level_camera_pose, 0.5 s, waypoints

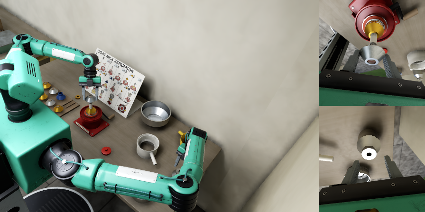R 275 1063 714, -16 96 -22, 80 0 -60, 58. L -241 968 1055, 5 91 -42, 99 0 13, 56. Base. Camera 1171, 10 67 73, 99 -15 0
R569766429484596478580500440058 L440742514505591458599500513056 B500500500

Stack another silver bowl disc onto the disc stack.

L440757514505591458599500513053
